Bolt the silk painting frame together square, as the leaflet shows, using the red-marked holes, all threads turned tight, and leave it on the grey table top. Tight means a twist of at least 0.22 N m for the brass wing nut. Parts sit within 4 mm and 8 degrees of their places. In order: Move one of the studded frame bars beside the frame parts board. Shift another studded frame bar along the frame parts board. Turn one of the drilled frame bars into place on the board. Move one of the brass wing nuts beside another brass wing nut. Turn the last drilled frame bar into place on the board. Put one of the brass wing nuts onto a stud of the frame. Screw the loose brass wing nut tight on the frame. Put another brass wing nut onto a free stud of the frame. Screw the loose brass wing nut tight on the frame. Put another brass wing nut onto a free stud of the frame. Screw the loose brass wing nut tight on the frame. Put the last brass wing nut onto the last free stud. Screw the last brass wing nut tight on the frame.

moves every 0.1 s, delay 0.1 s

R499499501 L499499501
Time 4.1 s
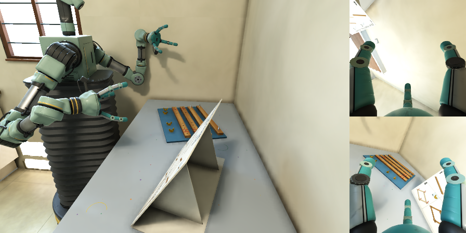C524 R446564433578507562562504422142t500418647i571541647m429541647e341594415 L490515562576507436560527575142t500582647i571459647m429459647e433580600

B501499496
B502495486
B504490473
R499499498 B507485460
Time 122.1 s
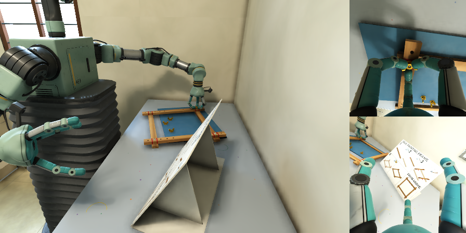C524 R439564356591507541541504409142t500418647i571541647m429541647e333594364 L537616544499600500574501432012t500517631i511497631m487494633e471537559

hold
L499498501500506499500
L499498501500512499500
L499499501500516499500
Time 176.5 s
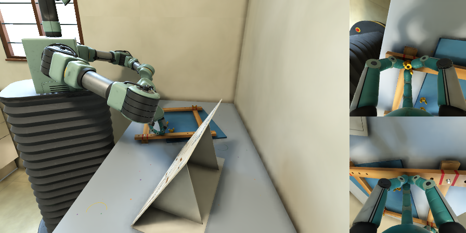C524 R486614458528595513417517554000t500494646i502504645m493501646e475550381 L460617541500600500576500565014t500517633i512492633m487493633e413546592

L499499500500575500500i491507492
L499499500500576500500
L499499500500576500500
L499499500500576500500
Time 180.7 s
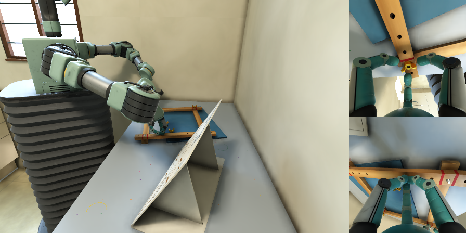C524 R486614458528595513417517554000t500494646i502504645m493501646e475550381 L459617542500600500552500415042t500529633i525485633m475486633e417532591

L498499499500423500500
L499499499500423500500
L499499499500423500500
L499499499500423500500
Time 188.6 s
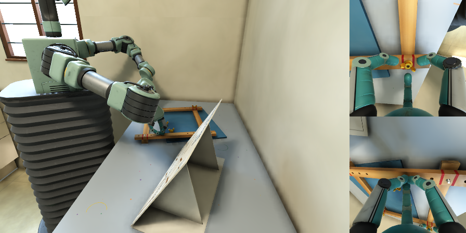C524 R485614458528595513417517554000t500494646i502504645m492500646e475550381 L460618542500600500423500436042t500529633i526486632m475486633e420522587

L498499500500424499500
L498499500500424500500
L499499500500424500500
L499499500500424500500
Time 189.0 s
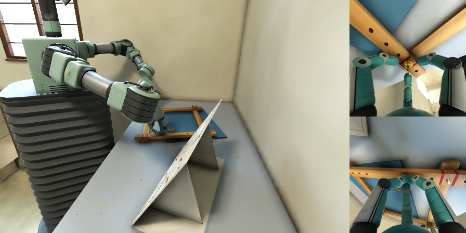C524 R485614458528595513417517554000t500494646i502504645m492500646e475550381 L460618542500600500498500400042t500529633i526486632m475486633e418528589

L498499500500423500500
L498499499500423500500
L498499499500424500500
L499499499500424500500
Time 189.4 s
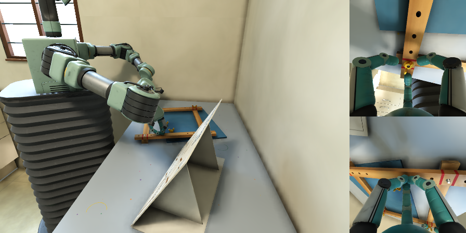C524 R485614458528595513417517554000t500494646i502504645m492500646e475550381 L459618542500600500582500443042t500529633i526486632m475486633e416535591

L499499499501424500500
L499499499501424500500
L499499499501424500500
L500499499500424499500
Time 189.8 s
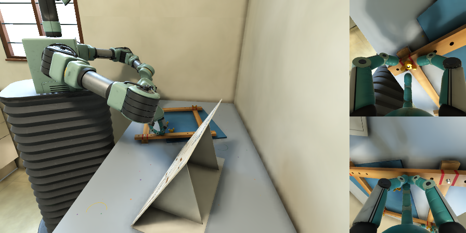C524 R485614458528595513417517554000t500494646i502504645m492500646e475550381 L459618541500600500597500526042t500529633i526486632m475486633e414542592

L500499499500424499500
L500499499500423500500
L500499500500423500500
L500499500500423500500
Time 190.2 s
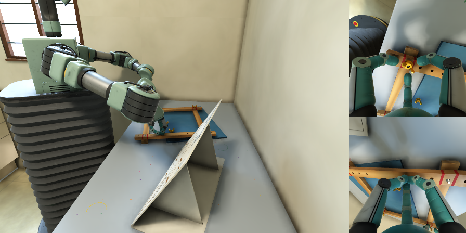C524 R485614458528595513417517554000t500494646i502504645m492500646e475550381 L460618541500600500552500585042t500529633i526486632m475486633e412548592

L500499500500424500500
L500499500500424500500
L500499500500428500500
L499499500500448500500
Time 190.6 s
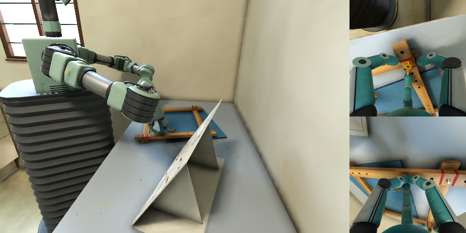C524 R485614458528595513417517554000t500494646i502504645m492500646e475550381 L460618541500600500468500595042t500529633i526486632m475486633e411555591

L499499500500471500500
hold
hold
hold
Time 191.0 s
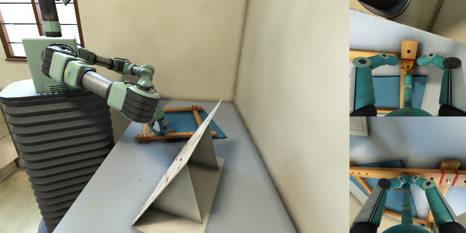C524 R485614458528595513417517554000t500494646i502504645m492500646e475550381 L460618541500600500437500578042t500529633i526486632m475486633e409559590

hold
Lt500493500i496502500m505502499
hold
Li496502500m505502500
Lt500497500i496502500m504502500
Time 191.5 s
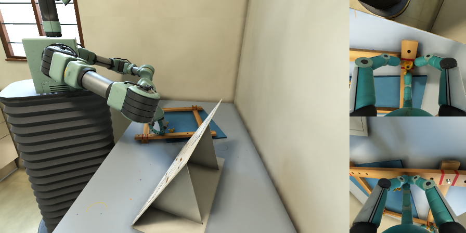C524 R485614458528595513417517554000t500494646i502504645m492500646e475550381 L460618541500600500437500578033t500523633i522488632m479488632e410559590

Lt500498500i496502500m504502500
Lt500498500i496502500m504503500
Lt500497500i496502500m504503500
Lt500497500i496502500m504503500
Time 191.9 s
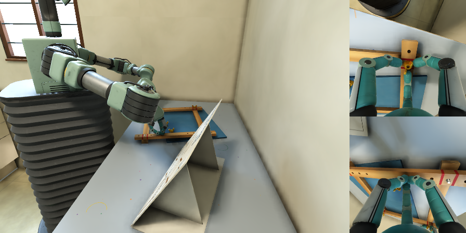C524 R485614458528595513417517554000t500494646i502504645m492500646e475550381 L460618541500600500437500578025t500521633i518489632m483490633e410559590

Lt500496500i496502500m504502500
Lt500496500i496502500m501500500
Lt500496500i496502500
Lt500498500i496502501
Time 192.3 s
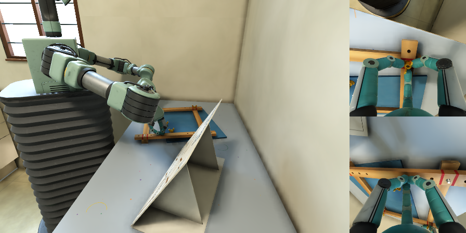C524 R485614458528595513417517554000t500494646i502504645m492500646e475550381 L460618541500600500437500578017t500516633i514492632m485492633e410559590

Lt500501499i496502500
Lt500499499i499501499m502501499
Lt500496497i496502496m506503496
Lt500493496i494504494m509505494
L499499499500513500500t500493496i492505494m509505494
L499499499500536500500t500495497i494504496m506502497
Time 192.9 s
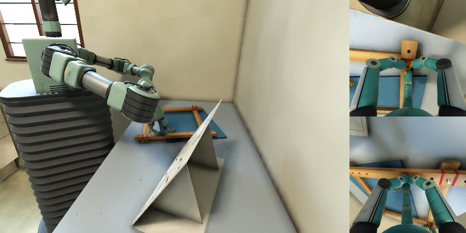C524 R485614458528595513417517554000t500494646i502504645m492500646e475550381 L460618541500600500437500578012t500515632i511493631m487493631e409559590

L499498499500558500500t500496499i495504498m504500499
L499498500500570500500
L499499500500574500500t500497498i496504497
L499499500500576500500t500496497i495505496m506500497
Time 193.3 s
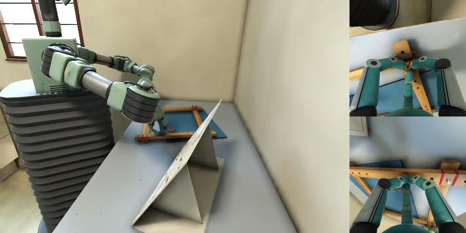C524 R485614458528595513417517554000t500494646i502504645m492500646e475550381 L460618541500600500484500599011t500514632i511493632m487495632e411555591

L498499500500576500500t500495497i494505495m507501496
L498499500500576500500t500495497i493506494m508501496
L499499500500576500500
L499499500500576500500
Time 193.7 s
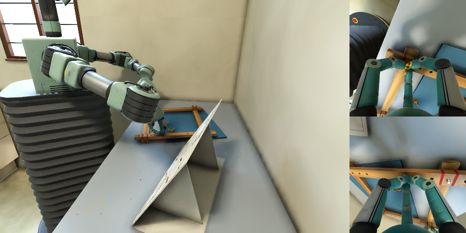C524 R485614458528595513417517554000t500494646i502504645m492500646e475550381 L460618541499600500565500576011t500513632i511493632m487495631e413547592

L499499500500577500500
L499499501499577500500
L499499501499577500500
L499499501499576500500
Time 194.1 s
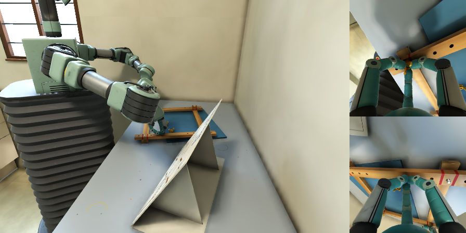C524 R485614458528595513417517554000t500494646i502504645m492500646e475550381 L460618541500600500600500499011t500513632i511493632m488495632e415540592

L499499501500576500500
L499499501500576500500
L499499501500576500500i493507494m508500496
L499499501500576500500
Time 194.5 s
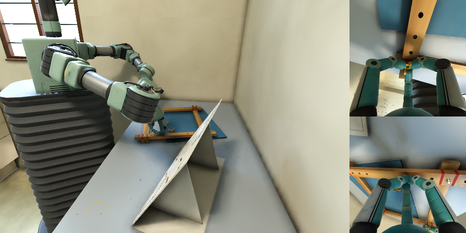C524 R485614458528595513417517554000t500494646i502504645m492500646e475550381 L460618541500600500564501423011t500513632i511493631m488495632e417533591

L500499501500576500500
L500499501499576500500
L500499501499576500500
L500499500500577500500
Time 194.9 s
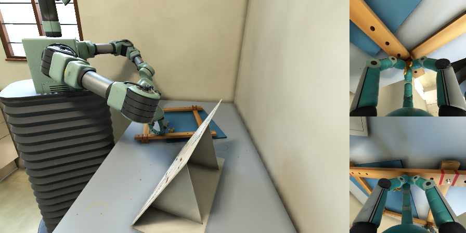C524 R485614458528595513417517554000t500494646i502504645m492500646e475550381 L460618542500600500483500402010t500513632i511493631m488495631e419527589

L499499500500577500500m507499496
L499499500500577500500
L499499500500563500500
L499499500500540500500
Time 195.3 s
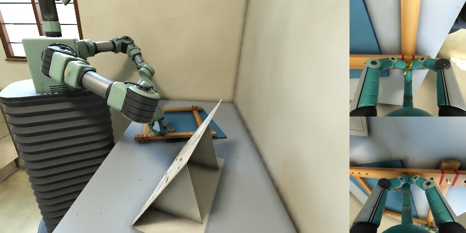C524 R485614458528595513417517554000t500494646i502504645m492500646e475550381 L460618542500600500413500450011t500513632i512494632m488494631e420522587

Lt500496498i494506495m505498498
Lt500497498i495506496m504497499
hold
Li494506495
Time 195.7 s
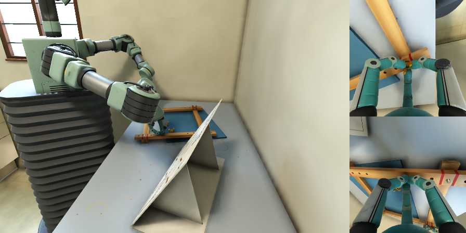C524 R485614458528595513417517554000t500494646i502504645m492500646e475550381 L460618542500600500402500483011t500513632i512493632m489493632e421520586

Lt500498499i495505496m503499499
Lt500499500i498502499m501500500
Lt500501500i501500500m499500500
Lt500502500i502499500m498499500
Lt500504500i503498500m497498500
Lt500505500i504498500m496497500
Lt500513500i511494500m489493500
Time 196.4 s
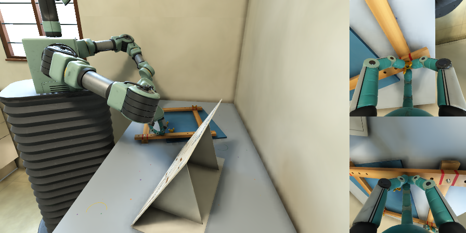C524 R485614458528595513417517554000t500494646i502504645m492500646e475550381 L460618542500600500401500483015t500516632i514492632m487493632e421520586

Lt500512501i510494500
Lm492495501
Li503497501
L499498500500496500500t500501500
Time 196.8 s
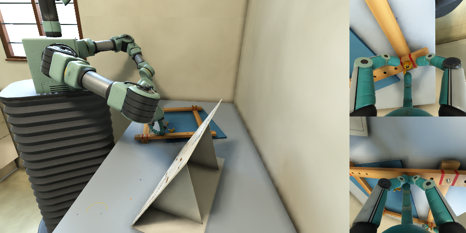C524 R485614458528595513417517554000t500494646i502504645m492500646e475550381 L460618542500600500401500483040t500529633i524486632m476486632e421520586

L499498500500476500500
L499499500500453500500
L499499500500435500500
L498499500500428500500
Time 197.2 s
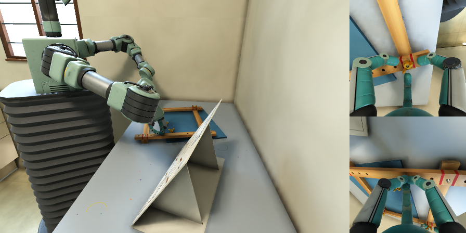C524 R485614458528595513417517554000t500494646i502504645m492500646e475550381 L460618542500600500408500462042t500529633i525485633m476486633e420521587

L499499500500425500500
L498499500500424500500
L498499500500424500500
L498499499500424500500
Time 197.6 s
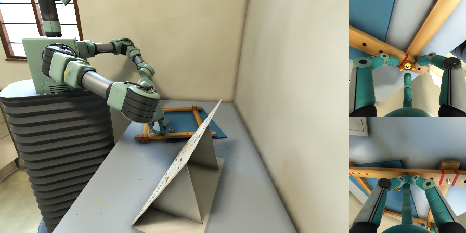C524 R485614458528595513417517554000t500494646i502504645m492500646e475550381 L460618542500600500477500403042t500529633i525485633m476486633e418528589

L499499499500424500500
L499499499500423500500
L499499500500423500500
L499499500501424500500
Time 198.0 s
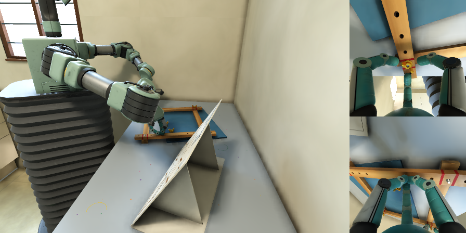C524 R485614458528595513417517554000t500494646i502504645m492500646e475550381 L459618541500600500550500414042t500529633i525485633m476486633e417532591

L499499500501424500500
L499499499500424500500
L499499499500424499500
L499499499500424500500
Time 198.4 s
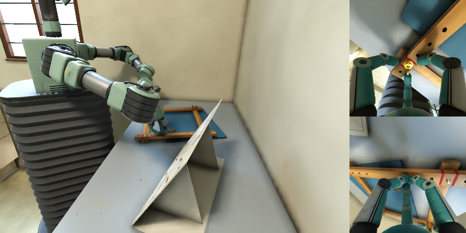C524 R485614458528595513417517554000t500494646i502504645m492500646e475550381 L460618541500600500598500483042t500529633i525485633m476486633e415539592

L500499499500424500500
L500499499500424500500e496519499
L500499500500424500500
L500499500501423500500
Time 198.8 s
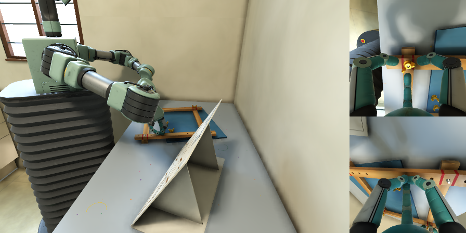C524 R485614458528595513417517554000t500494646i502504645m492500646e475550381 L460618541500600500577500564042t500529633i525485633m476486633e413546592

L500499500500423500500
L500499500500424500500
L499499500500424500500
L499499500500428500500
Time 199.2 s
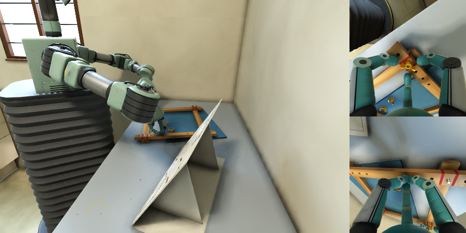C524 R485614458528595513417517554000t500494646i502504645m492500646e475550381 L460618541500600500500500600042t500529633i525485633m476486633e411553591

L499499500500448500500
L499499500500471500500
hold
hold
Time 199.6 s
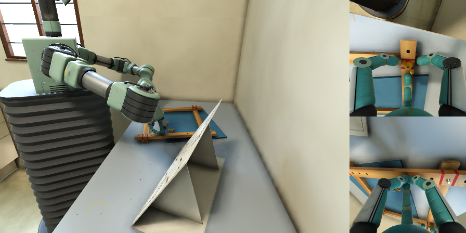C524 R485614458528595513417517554000t500494646i502504645m492500646e475550381 L460618541500600500440500580042t500529633i525485633m476486633e410558590

hold
hold
Lt500494500i496503500m504503500
hold
Lt500494500i496503500m504503500
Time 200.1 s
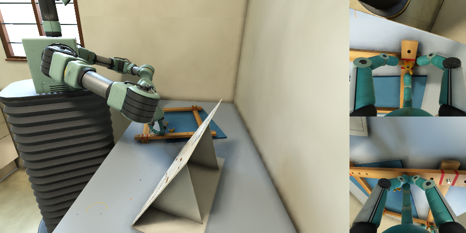C524 R485614458528595513417517554000t500494646i502504645m492500646e475550381 L460618541500600500437500578040t500528633i524486633m476486633e410559590

Lt500496500i495503500m505502500
Lm505502500
Lt500497500i495503500m505502500
Lt500497500i495503500m504503500
